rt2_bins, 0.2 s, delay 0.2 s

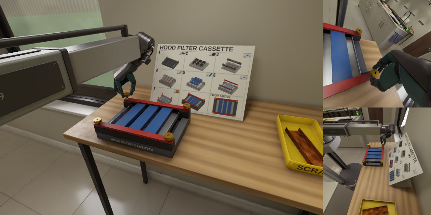R 720 -132 95, 0 -1 -100, -43 90 -1, 20, tips 16 29 122, 24 64 123, 6 63 122, -8 29 64, -17 31 57. Base. Camera 35 -387 425, 86 13 -50, 11 -99 -6

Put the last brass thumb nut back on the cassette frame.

0 128 128 128 128 128 128 242 128 128 128 128 128 128 128 128 128 128 128 128 128 128 128 128 128 128
